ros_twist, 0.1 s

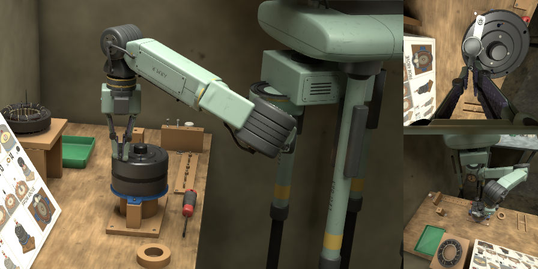R 614 22 185, 0 0 -100, -97 23 0, 8. Base. Camera 953 1372 768, -34 -87 -36, -94 34 6

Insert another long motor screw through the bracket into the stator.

twist: {linear: {x: 0.005, y: -0.014, z: 0.000}, angular: {x: 0.00, y: -0.01, z: -1.93}}
gripper: {position: 0.000}
cmd_vel: {linear: {x: 0.000, y: 0.000}, angular: {z: 0.00}}
